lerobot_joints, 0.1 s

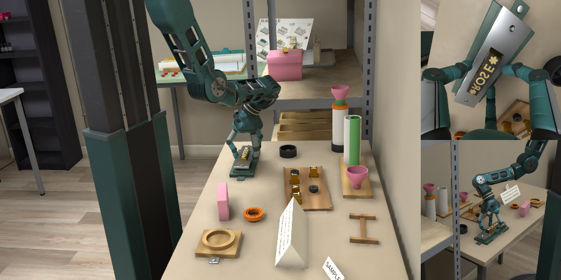R joints -81 15 66 34 -104 57, 71 344 37, -2 1 -100, 90 43 -1, 54, tips 0 -45 152, 27 15 150, -26 15 151. Torso joints 827. Base. Camera 850 -805 647, -59 72 -36, 79 60 -10
{"j1.pos": -81.1, "j2.pos": 15.4, "j3.pos": 66.0, "j4.pos": 34.2, "j5.pos": -104.0, "j6.pos": 56.8, "grip.pos": 37, "thumb_x.pos": 0.0, "thumb_y.pos": -45.1, "thumb_z.pos": 152.4, "index_x.pos": 26.6, "index_y.pos": 15.3, "index_z.pos": 149.8, "middle_x.pos": -26.1, "middle_y.pos": 15.1, "middle_z.pos": 151.0, "t1.pos": 826.5, "forward.pos": 0.0, "left.pos": 0.0, "turn_left.pos": 0.0}

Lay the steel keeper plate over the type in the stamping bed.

{"j1.pos": -81.2, "j2.pos": 15.9, "j3.pos": 64.6, "j4.pos": 34.1, "j5.pos": -103.6, "j6.pos": 56.8, "grip.pos": 27, "thumb_x.pos": 0.0, "thumb_y.pos": -39.1, "thumb_z.pos": 151.4, "index_x.pos": 26.6, "index_y.pos": 12.3, "index_z.pos": 149.8, "middle_x.pos": -24.1, "middle_y.pos": 11.1, "middle_z.pos": 150.0, "t1.pos": 826.4, "forward.pos": 0.0, "left.pos": 0.0, "turn_left.pos": 0.0}
